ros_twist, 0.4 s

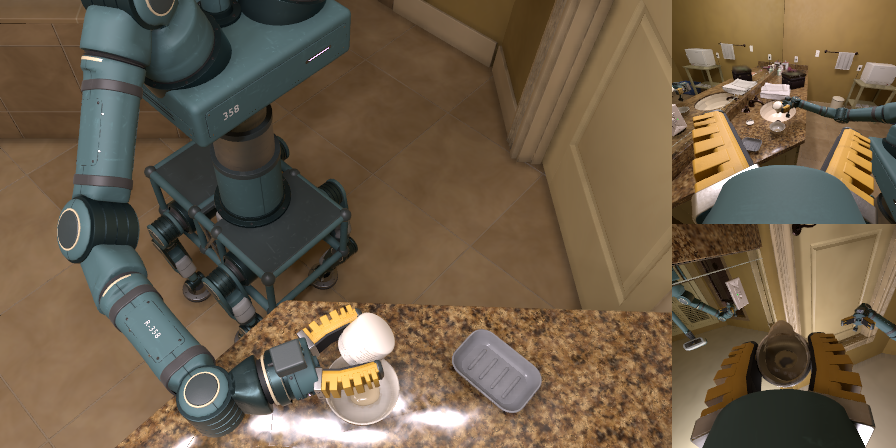R 655 -301 190, 46 87 17, -88 47 1, 49. L 541 194 470, 18 -98 -7, -98 -18 -11, 87. Camera 834 -550 890, -39 42 -82, 72 70 2

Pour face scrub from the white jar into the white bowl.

right_twist: {linear: {x: -0.001, y: 0.003, z: 0.536}, angular: {x: 0.00, y: 0.00, z: 0.00}}
right_gripper: {position: 0.040}
left_twist: {linear: {x: 0.000, y: 0.000, z: 0.000}, angular: {x: 0.00, y: 0.00, z: 0.00}}
left_gripper: {position: 0.087}
